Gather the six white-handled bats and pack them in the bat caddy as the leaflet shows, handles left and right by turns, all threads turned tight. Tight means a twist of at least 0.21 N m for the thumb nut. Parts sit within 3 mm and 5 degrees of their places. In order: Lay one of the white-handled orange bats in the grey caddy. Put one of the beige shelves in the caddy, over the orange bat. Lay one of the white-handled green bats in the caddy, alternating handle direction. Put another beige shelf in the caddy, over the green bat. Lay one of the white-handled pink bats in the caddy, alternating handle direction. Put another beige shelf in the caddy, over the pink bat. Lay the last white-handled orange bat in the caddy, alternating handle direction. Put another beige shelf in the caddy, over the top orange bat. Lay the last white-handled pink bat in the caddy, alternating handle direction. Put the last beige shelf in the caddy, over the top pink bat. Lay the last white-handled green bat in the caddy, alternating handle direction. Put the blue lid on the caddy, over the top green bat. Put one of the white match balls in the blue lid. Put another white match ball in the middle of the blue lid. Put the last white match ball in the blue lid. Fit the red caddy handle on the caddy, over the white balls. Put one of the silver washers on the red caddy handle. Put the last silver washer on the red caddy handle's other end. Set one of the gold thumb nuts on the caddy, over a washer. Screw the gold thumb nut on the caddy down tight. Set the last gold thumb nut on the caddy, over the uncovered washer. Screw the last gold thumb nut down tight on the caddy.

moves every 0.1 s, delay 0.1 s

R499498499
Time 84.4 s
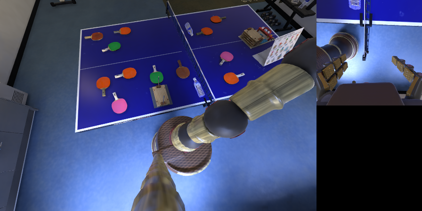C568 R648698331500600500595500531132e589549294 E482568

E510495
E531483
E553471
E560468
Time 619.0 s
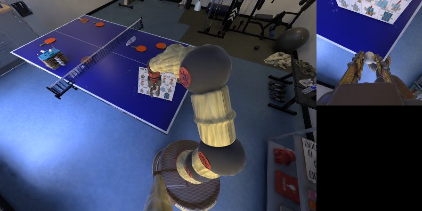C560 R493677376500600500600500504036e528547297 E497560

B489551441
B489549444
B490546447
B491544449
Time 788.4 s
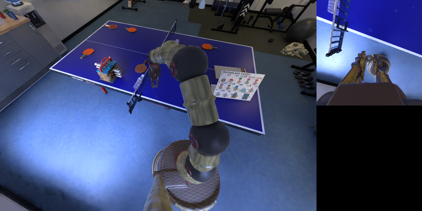C560 R493681401500600500600500505022e525558314 E497560

B513540490
B514544489
B516548488
B517552488
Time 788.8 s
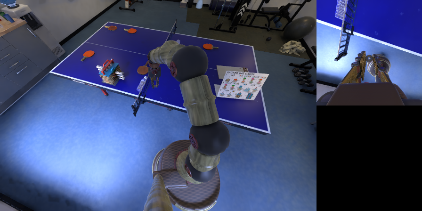C560 R493681401500600500600500505022e526558314 E497560

B518555487
B519558486
B520560485
B521562484
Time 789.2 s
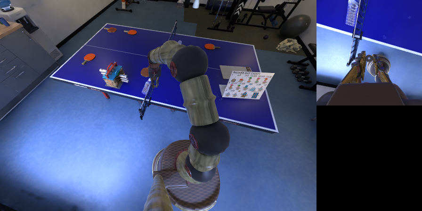C560 R493681401500600500600500505022e527558314 E497560

B522565483
B522567483
B523568483
B523570483
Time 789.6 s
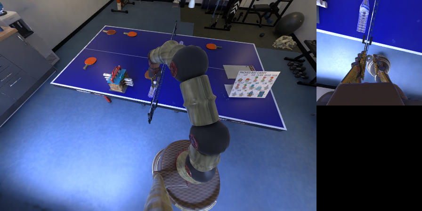C561 R493681401500600500600500505022e527558313 E497560

B523571483
B524571482
B524571482
B524572482
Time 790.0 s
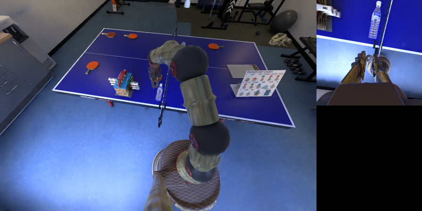C560 R493681401500600500600500505022e528558314 E497560

B524572482
B524570483
B523569483
B523568483
